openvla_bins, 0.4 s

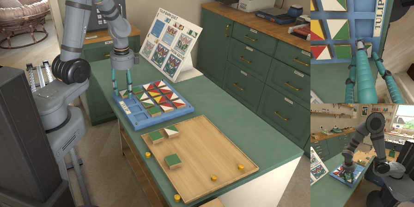R -140 -55 1162, 0 81 59, -35 55 -76, 61. Base. Camera 671, 0 -81 -58

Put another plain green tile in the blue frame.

128 118 120 128 128 128 122 128 128 128
